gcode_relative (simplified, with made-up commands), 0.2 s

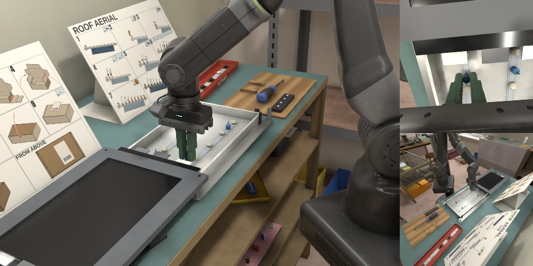R 317 331 40, 0 0 -100, 77 63 0, 12. Base. Camera -507 599 549, 83 -30 -47, -36 -93 -4

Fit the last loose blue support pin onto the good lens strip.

G91 G1 X0.9 Y0.2 Z-5.8 A0.0 B0.0 C0.0 S8.0
